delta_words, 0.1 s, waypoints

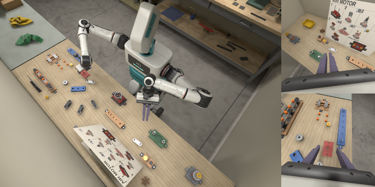R -449 1068 804, -38 86 34, 66 0 75, 72. L 60 928 330, -6 82 -57, -99 0 10, 9. Base. Camera 1151, 3 88 48, 100 -3 0

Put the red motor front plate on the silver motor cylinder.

R left 9 down 26 away 9 cw 2 tipleft 1 L right 0 ccw 1 open 1 B500500500
